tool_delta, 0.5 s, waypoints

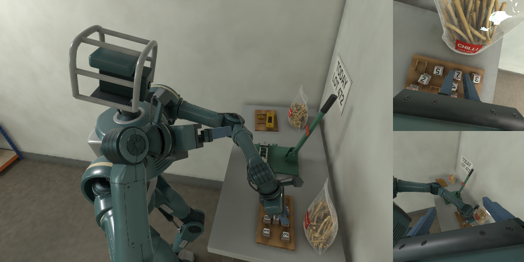R -12 338 444, 63 42 65, 77 -36 -52, 110. L 224 730 464, 41 90 -12, -27 0 -96, 23. Base. Camera 1671, -6 60 80, 100 10 0

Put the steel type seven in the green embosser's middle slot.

R500500500 L493500517500500500477
